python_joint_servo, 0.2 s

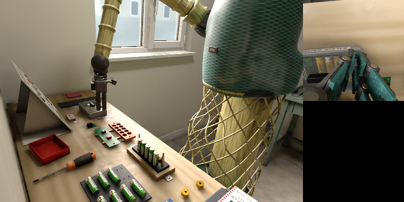R joints 121 13 11 106 -49 -21 48, 700 -221 59, 2 1 -100, 13 99 1, 8. Torso joints 750. Base. Camera 872 729 484, -41 -83 -38, -91 42 6
arm.servo_j([2.109, 0.229, 0.191, 1.854, -0.847, -0.364, 0.839])
arm.gripper.move(0.008)
torso.move(0.750)
base.move(0.000, 0.000, 0.000)

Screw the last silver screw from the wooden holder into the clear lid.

arm.servo_j([2.123, 0.157, 0.120, 1.862, -0.629, -0.311, 1.173])
arm.gripper.move(0.000)
torso.move(0.749)
